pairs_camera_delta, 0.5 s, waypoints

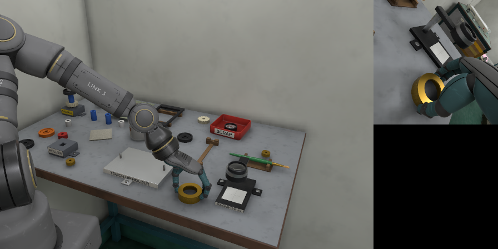R 6 161 769, -1 90 45, 96 13 -24, 50, tips 12 10 105, 18 73 106, 3 72 105. Base. Camera 505, 1 -89 -45

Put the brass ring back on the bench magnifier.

position x=+5 y=-61 z=-31 rotation rx=+0.2 ry=+0.5 rz=-0.1 grip=-14 thumb thumb_x=+1 thumb_y=+15 thumb_z=-2 index index_x=+0 index_y=-12 index_z=-1 middle middle_x=+0 middle_y=-7 middle_z=-1 | base forward=+1 left=+0 turn_left=+0.0
